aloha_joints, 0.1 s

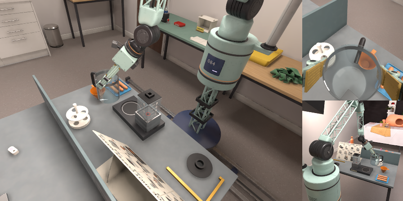R joints 7 49 122 61 -33 -13, 780 -250 238, 34 -52 -79, -84 -54 0, 121. Torso joints 344. Camera 1118 428 767, -53 -52 -68, -75 66 7
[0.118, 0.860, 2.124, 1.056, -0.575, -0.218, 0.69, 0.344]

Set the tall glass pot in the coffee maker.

[0.026, 0.878, 2.117, 1.370, -0.623, -0.228, 0.66, 0.344]
